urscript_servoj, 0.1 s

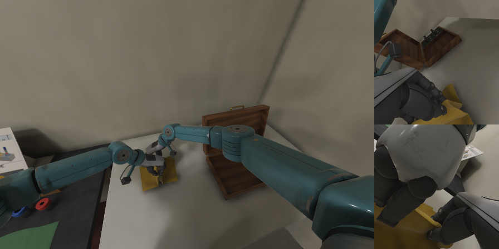R joints 71 8 -91 49 102 -42 -46, 550 14 864, 0 0 -100, 27 96 0, 0, tips 14 36 125, 25 50 126, 6 50 126. L joints 74 25 -96 85 90 -40 -30, 455 9 891, 0 0 -100, -12 99 0, 0, tips 14 -36 125, 24 -51 126, 7 -51 126. Torso joints 374. Base. Camera 128 -26 1440, 73 -23 -64, -31 -95 0
servoj([1.2388, 0.1339, -1.5797, 0.8486, 1.7732, -0.7352, -0.8070]) # right
rq_move(255) # right
set_thumb([0.014, 0.036, 0.125]) # right
set_index([0.025, 0.050, 0.126]) # right
set_middle([0.006, 0.050, 0.126]) # right
servoj([1.2868, 0.4314, -1.6706, 1.4806, 1.5702, -0.7042, -0.5173]) # left
rq_move(255) # left
set_thumb([0.014, -0.036, 0.125]) # left
set_index([0.024, -0.051, 0.126]) # left
set_middle([0.007, -0.051, 0.126]) # left
set_torso([0.374])
set_base([0.000, 0.000, 0.0000])

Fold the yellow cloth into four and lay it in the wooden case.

servoj([1.2656, 0.1519, -1.5756, 0.8882, 1.7631, -0.7564, -0.7703]) # right
set_thumb([0.016, 0.052, 0.121]) # right
set_index([0.023, 0.043, 0.124]) # right
set_middle([0.006, 0.044, 0.123]) # right
servoj([1.2994, 0.4384, -1.6642, 1.4960, 1.5721, -0.7181, -0.5058]) # left
set_thumb([0.016, -0.052, 0.120]) # left
set_index([0.022, -0.046, 0.124]) # left
set_middle([0.006, -0.045, 0.123]) # left
